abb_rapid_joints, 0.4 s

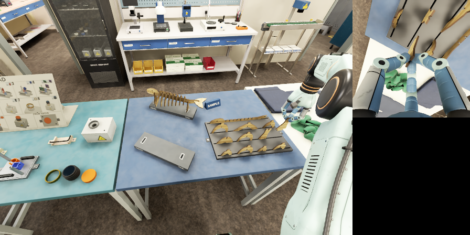R joints 40 42 62 2 75 -40, 452 -401 150, -9 1 -100, 100 -1 -9, 2, tips 0 -10 147, 7 5 146, -7 5 146. Torso joints 276. Base. Camera 52 198 662, 68 -10 -73, -14 -99 0
MoveAbsJ [40.3,41.9,61.6,2.2,74.6,-40.0], vmax, fine, tool0;
g_MoveTo 2.5;
Set_thumb [0.0,-10.5,147.1];
Set_index [7.0,4.8,146.0];
Set_middle [-7.1,5.1,145.9];
Set_torso [276.5];
Set_base [0.0,0.0,0.0];

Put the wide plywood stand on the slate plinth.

MoveAbsJ [33.4,30.7,70.8,1.3,75.8,-40.7], vmax, fine, tool0;
g_MoveTo 0.0;
Set_thumb [0.0,-2.4,143.2];
Set_index [4.9,-1.0,143.3];
Set_middle [-5.0,-0.7,143.3];
Set_base [-0.2,0.0,0.0];
